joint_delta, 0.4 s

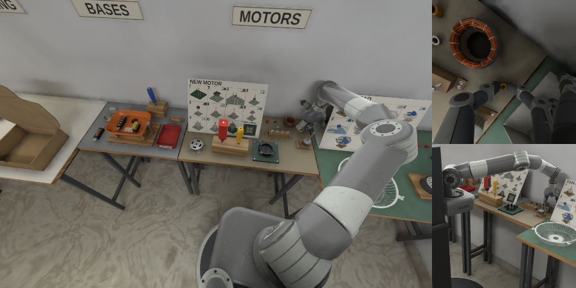R joints 38 72 52 63 145 -78 -93, 751 -173 24, 2 -3 -100, 61 -79 4, 12, tips 0 -20 175, 30 111 167, 0 15 178, -30 109 170. Torso joints 752. Base. Camera 8 175 808, 54 14 -83, 26 -97 0

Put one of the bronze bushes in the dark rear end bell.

R504486503513505496506488t500504499i500489506m500493498r500502498
